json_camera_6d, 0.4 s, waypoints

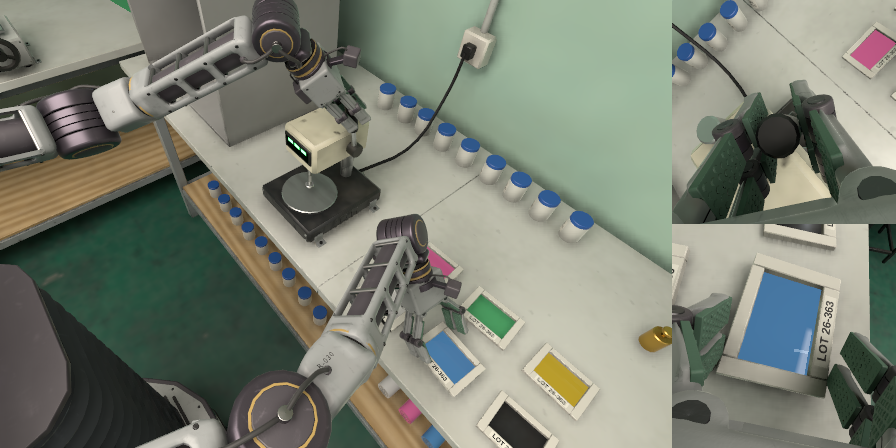R 203 229 769, 36 90 26, -81 44 -38, 89. L 34 -216 763, 54 35 77, 21 83 -52, 23. Camera 778, 5 -61 -79
{"right": {"position": [0.203, 0.229, 0.769], "rotation": [0.458, 0.078, -0.885, -0.814, 0.437, -0.383], "gripper": 0.089}, "left": {"position": [0.034, -0.216, 0.763], "rotation": [0.815, -0.442, -0.374, 0.208, 0.827, -0.522], "gripper": 0.023}}

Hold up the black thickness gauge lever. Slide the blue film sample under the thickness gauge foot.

{"right": {"position": [0.196, 0.205, 0.749], "rotation": [0.458, 0.078, -0.886, -0.815, 0.436, -0.383], "gripper": 0.079}, "left": {"position": [0.035, -0.215, 0.762], "rotation": [0.814, -0.444, -0.373, 0.208, 0.824, -0.526], "gripper": 0.013}}
